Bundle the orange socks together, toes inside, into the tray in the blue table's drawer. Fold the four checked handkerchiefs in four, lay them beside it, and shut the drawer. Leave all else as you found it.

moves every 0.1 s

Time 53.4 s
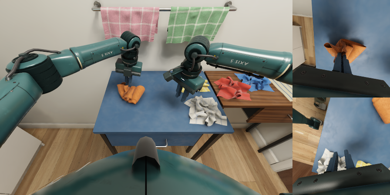C548 R539598337499600500443499582020e605542299 L480605365484599499598515489003e435547312 E500548

L516509498499502506500
L514510498499501506500
L510509499500501504500
L506507500500501503500
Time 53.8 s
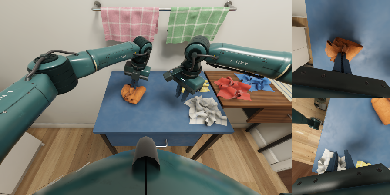C548 R539598337499600500443499582020e605542299 L486609364477597499596523487003e445548313 E500548

hold
L501501500
hold
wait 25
L502500499500501500500
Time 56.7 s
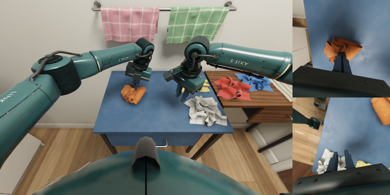C548 R540598337499600500443499582020e605542299 L487610364475597499596524486003e446548313 E500548

L504501498500502500500
L508503497500503501500
L510505496500504501500
L511507495499505501500
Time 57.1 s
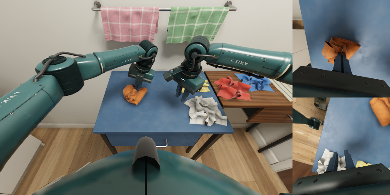C548 R539598337499600500443499582020e605542299 L490611363475597500595525482003e448549313 E500548

L510508495499506501500
L509510496499506501500
L507510497499505501500
L505508498499503501500
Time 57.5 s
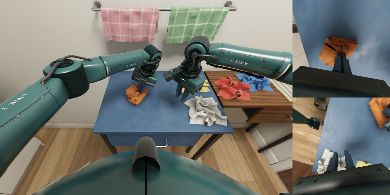C548 R540598337499600500443499582020e605542299 L493615361473596500593526474003e452550312 E500548

L504506499499502501500
hold
hold
hold
hold
hold
hold
L500501500
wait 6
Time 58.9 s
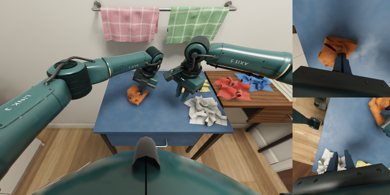C548 R540598337499600500443499582020e605542299 L494616361473596500593526473003e454551312 E500548

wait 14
L500499500500501500515
L501497500
L501496500
L501496500
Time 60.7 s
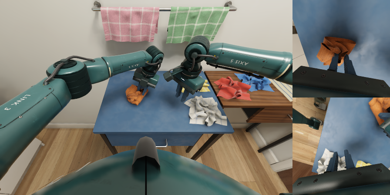C548 R540598337499600500443499582020e605542299 L494615361472596500592526472018e454550312 E500548

L500497500
hold
hold
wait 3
L501497500500500499527
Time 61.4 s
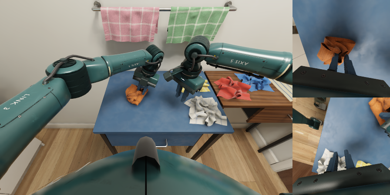C548 R540598337499600500443499582020e605542299 L494614361473596500592526472018e453550312 E500548

L502493500
L503488500499500497500
L503485500499500495500
L500482500500501492500
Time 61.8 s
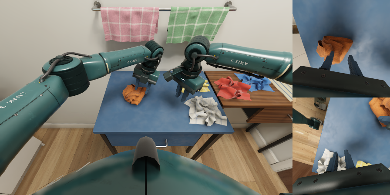C548 R539598337499600500443499582020e605542299 L495610361477597499593522472045e452548312 E500548

L497481500500502490500
L492483501499503488500
L490487501499503487500
L490491501500503489500
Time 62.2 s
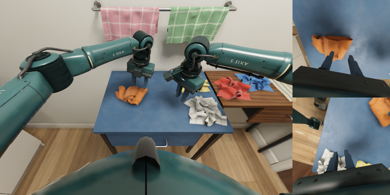C548 R540598337499600500443499582020e605542299 L493603361493600500595507468045e440546313 E500548

L492494500500502492500
L496497500
L498499500
L500500500500500500500
hold
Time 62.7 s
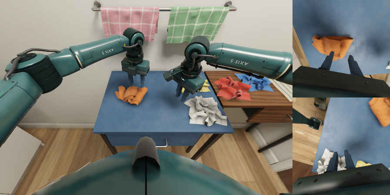C548 R540598337499600500443499582020e605542299 L491601361500600500594500467045e434547312 E500548

L500501500500500500495
L502503500500501500500
L504505500500502500500
L507507501500503500500
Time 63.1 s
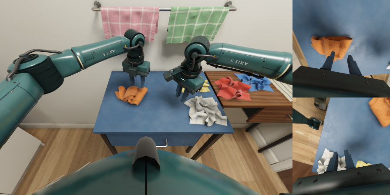C548 R540598337499600500443499582020e605542299 L492602361500600500594500465040e435547312 E500548

L509510502500504500500
L511513502500504500500
L511515501500504500500
L509517501500504500500
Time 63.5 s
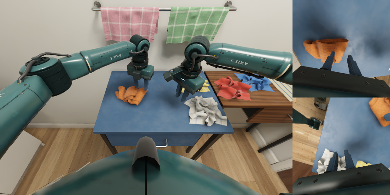C548 R540598337499600500443499582020e605542299 L496608362500600500591500460040e439549312 E500548

L506518501500503500500
L504519501501502500500
L502519501501502500500
L501517501
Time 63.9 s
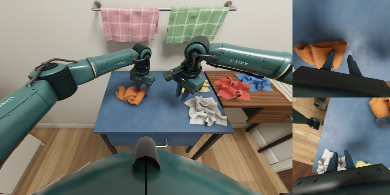C548 R540598337499600500443499582020e605542299 L497616362500600500590500456040e442553312 E500548

L501514501
L501511500
L500508500
hold
